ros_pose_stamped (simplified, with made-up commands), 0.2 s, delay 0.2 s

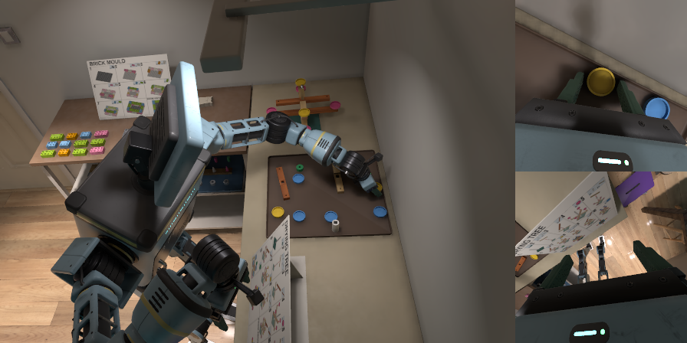R 431 -199 403, 0 0 -100, 0 -100 0, 110. L 627 535 24, 40 30 -87, 58 -81 -2, 62. Base. Camera 727 -471 1274, -35 56 -75, 91 39 -12
right_pose: {position: {x: 0.4309, y: -0.1985, z: 0.4030}, orientation: {x: -1.000, y: 0.000, z: -0.001, w: 0.000}}
right_gripper: {position: 0.1100}
left_pose: {position: {x: 0.6270, y: 0.5347, z: 0.0235}, orientation: {x: -0.921, y: -0.292, z: -0.242, w: 0.087}}
left_gripper: {position: 0.0619}
base: {forward: 0.0000, left: 0.0000, turn_left: 0.000}

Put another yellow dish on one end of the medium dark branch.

right_pose: {position: {x: 0.4309, y: -0.1988, z: 0.4031}, orientation: {x: -1.000, y: 0.000, z: -0.001, w: 0.000}}
left_gripper: {position: 0.0388}
